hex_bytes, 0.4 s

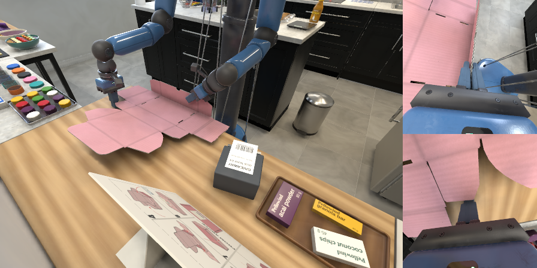R -370 478 704, -6 99 -9, -58 -11 -81, 0. L -39 444 709, -59 69 42, 58 1 81, 7. Base. Camera 1293, 1 68 74, 100 -2 0

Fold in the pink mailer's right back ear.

890809743800800800FFF800800800800800800FFF800800800
